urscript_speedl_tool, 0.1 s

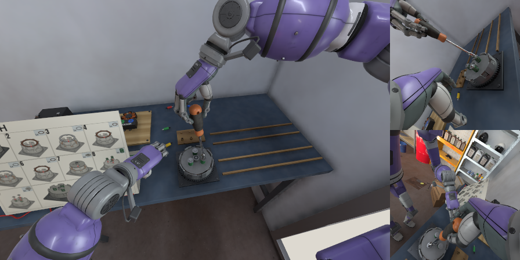R 4 266 297, 13 99 -5, -94 11 -32, 24, tips 16 28 124, 25 67 125, 6 67 125, -10 43 56. L -135 444 251, -8 91 41, -58 29 -76, 70, tips 15 -4 125, 21 -89 125, 4 -89 125, -12 -90 122. Base. Camera 540, 0 74 68, 100 0 0

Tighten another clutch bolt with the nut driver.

speedl(in_tool([0.009, -0.007, 0.001, 0.03, -0.01, 1.40]), a=5) # right
rq_move(230) # right
set_thumb([0.000, 0.000, 0.000]) # right
set_index([0.000, 0.000, 0.000]) # right
set_middle([0.000, 0.000, 0.000]) # right
set_ring([0.000, 0.000, 0.000]) # right
speedl(in_tool([0.000, 0.000, 0.000, 0.00, 0.00, 0.00]), a=5) # left
rq_move(69) # left
set_thumb([0.000, 0.000, 0.000]) # left
set_index([0.000, 0.000, 0.000]) # left
set_middle([0.000, 0.000, 0.000]) # left
set_ring([0.000, 0.000, 0.000]) # left
set_base([0.000, 0.000, 0.00])
